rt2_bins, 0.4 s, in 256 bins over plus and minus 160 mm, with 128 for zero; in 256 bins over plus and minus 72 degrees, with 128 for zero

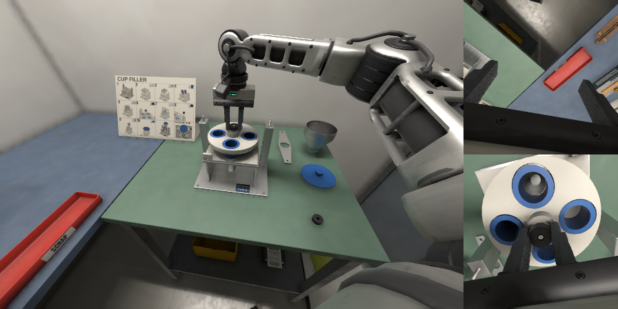R 519 -198 213, 0 0 -100, 48 88 0, 27. L 287 184 475, 0 0 -100, 0 100 0, 110. Base. Head -22 40. Camera 119 -31 458, 71 -28 -64, -37 -93 0

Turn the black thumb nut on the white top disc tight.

0 128 128 128 128 128 47 255 128 128 128 128 128 128 0 128 128 128 128 128
